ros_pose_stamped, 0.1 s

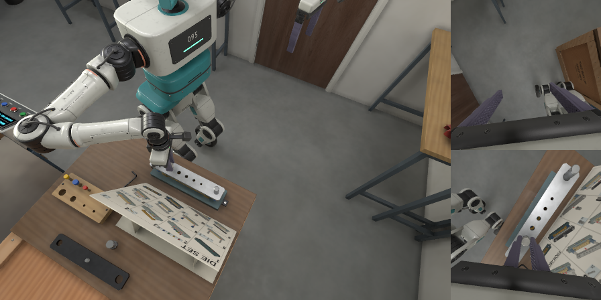R 317 -331 128, -1 0 -100, 60 -80 0, 22. L 407 330 346, 0 0 -100, 0 -100 0, 128. Base. Camera 686 -488 910, -28 38 -88, 76 64 4
right_pose: {position: {x: 0.3170, y: -0.3312, z: 0.1278}, orientation: {x: -0.949, y: -0.317, z: 0.003, w: 0.001}}
right_gripper: {position: 0.0219}
left_pose: {position: {x: 0.4070, y: 0.3299, z: 0.3457}, orientation: {x: -1.000, y: 0.000, z: 0.000, w: 0.000}}
left_gripper: {position: 0.1280}
base: {forward: 0.0000, left: 0.0000, turn_left: 0.000}

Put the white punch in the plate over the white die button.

right_pose: {position: {x: 0.3171, y: -0.3314, z: 0.1163}, orientation: {x: -0.949, y: -0.317, z: 0.002, w: 0.002}}
right_gripper: {position: 0.0000}
left_pose: {position: {x: 0.4069, y: 0.3300, z: 0.3457}, orientation: {x: -1.000, y: 0.000, z: 0.000, w: 0.000}}
